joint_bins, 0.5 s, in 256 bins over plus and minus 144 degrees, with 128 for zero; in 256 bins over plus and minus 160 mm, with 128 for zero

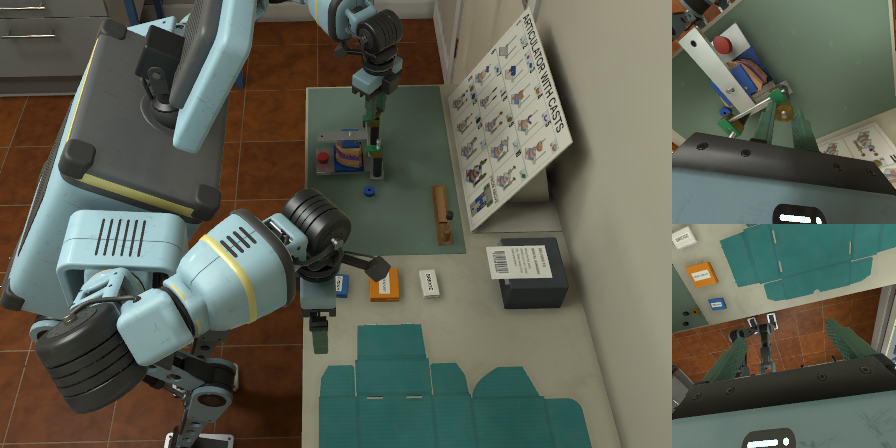R joints 25 127 28 119 132 -87 40, 375 -328 278, 0 0 -100, 0 -100 0, 110. L joints 136 55 -99 107 -82 91 8, 498 291 116, -1 1 -100, 68 74 0, 23. Torso joints 343. Base. Camera 397 -911 1206, 0 63 -78, 100 -2 -1

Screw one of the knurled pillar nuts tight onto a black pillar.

128 128 128 128 128 128 128 255 127 128 129 128 127 128 72 31 128 128 128 128
